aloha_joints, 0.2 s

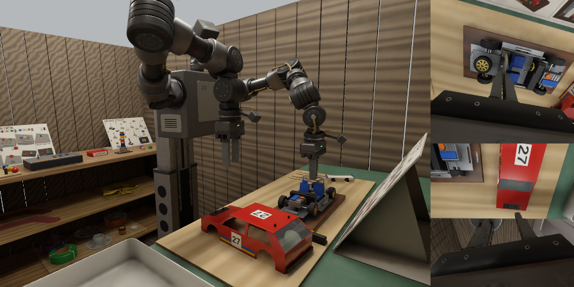R joints 120 43 -118 135 -71 11 -9, 398 -283 1045, 0 0 -100, 13 -99 0, 54. L joints 103 -12 -124 67 -61 25 -15, 572 -18 957, 0 2 -100, -11 -99 -2, 4. Torso joints 778. Base. Camera 787 -906 1215, -58 80 -16, 82 58 -3
[1.794, -0.202, -2.171, 1.166, -1.059, 0.438, -0.264, 0.04, 2.102, 0.757, -2.054, 2.356, -1.232, 0.199, -0.162, 0.49, 0.778, 0.000, 0.000, 0.000]

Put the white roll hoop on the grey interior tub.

[1.785, -0.205, -2.176, 1.158, -1.055, 0.435, -0.266, 0.00, 2.101, 0.757, -2.054, 2.356, -1.232, 0.199, -0.162, 0.49, 0.778, 0.000, 0.000, 0.001]
